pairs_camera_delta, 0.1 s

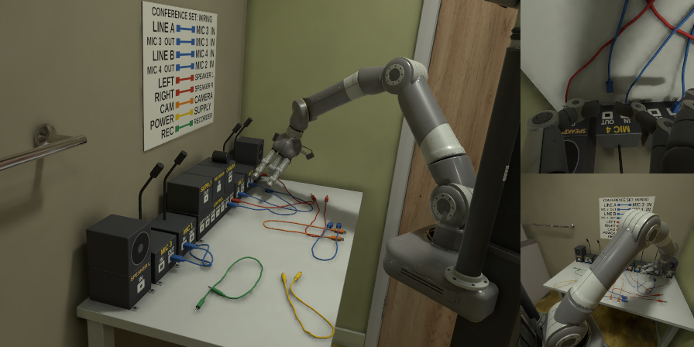R 55 7 1648, -37 83 41, -43 23 -87, 20, tips 0 -23 158, 30 125 157, 0 20 160, -30 125 157. Camera 574, 7 -95 -30

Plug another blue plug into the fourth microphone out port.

position x=-3 y=+16 z=+2 rotation rx=+0.2 ry=-4.0 rz=-0.8 grip=+1 thumb thumb_x=+0 thumb_y=+0 thumb_z=+0 index index_x=+0 index_y=+0 index_z=+0 middle middle_x=+0 middle_y=+0 middle_z=+0 ring ring_x=+0 ring_y=-1 ring_z=+0
